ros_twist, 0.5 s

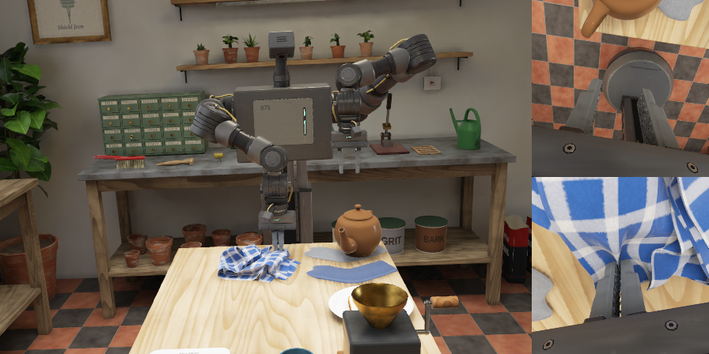R 540 -33 875, 1 0 -100, -7 -100 0, 4. L 426 200 1094, 0 0 -100, -8 -100 0, 39. Camera 2132 -11 1501, -97 -3 -24, -2 100 -5

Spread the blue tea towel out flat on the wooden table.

right_twist: {linear: {x: 0.020, y: -0.030, z: 0.105}, angular: {x: -0.01, y: 0.01, z: 0.12}}
right_gripper: {position: 0.000}
left_twist: {linear: {x: 0.000, y: 0.000, z: 0.000}, angular: {x: 0.00, y: 0.00, z: 0.00}}
left_gripper: {position: 0.039}
